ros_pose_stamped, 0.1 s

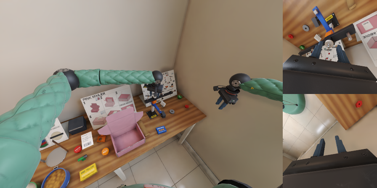R 570 -584 309, 0 2 -100, 99 -15 -1, 34. L 736 -158 277, 21 -6 -98, 37 93 2, 46. Base. Camera 145 -13 863, 72 -5 -69, -7 -100 0
right_pose: {position: {x: 0.5696, y: -0.5840, z: 0.3087}, orientation: {x: -0.758, y: -0.652, z: -0.005, w: 0.008}}
right_gripper: {position: 0.0344}
left_pose: {position: {x: 0.7364, y: -0.1584, z: 0.2772}, orientation: {x: 0.186, y: 0.977, z: -0.013, w: 0.109}}
left_gripper: {position: 0.0458}
base: {forward: 0.0000, left: 0.0000, turn_left: 0.000}

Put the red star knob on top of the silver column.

right_pose: {position: {x: 0.6056, y: -0.5765, z: 0.2756}, orientation: {x: -0.764, y: -0.646, z: -0.002, w: 0.005}}
right_gripper: {position: 0.0584}
left_pose: {position: {x: 0.7320, y: -0.1422, z: 0.2955}, orientation: {x: 0.186, y: 0.977, z: -0.013, w: 0.104}}
